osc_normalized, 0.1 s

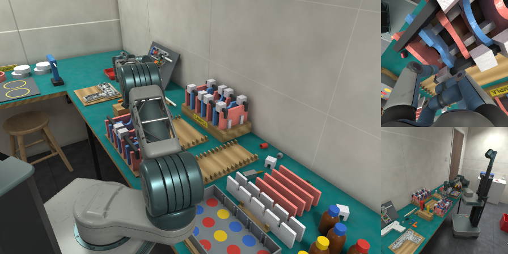R 477 110 118, 3 -24 -97, 92 -38 12, 41, tips 0 -30 158, -14 0 131, 0 29 159, 23 0 97. Base. Camera -269 -391 699, 76 38 -53, 45 -89 1

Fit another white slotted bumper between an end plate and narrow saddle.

[0.000, 0.001, 0.054, 0.000, 0.000, 0.000, 0.48, 0.000, 0.000, 0.000, 0.000, 0.000, 0.000, 0.000, 0.000, 0.000, 0.000, 0.000, 0.000, 0.000, 0.000, 0.000]
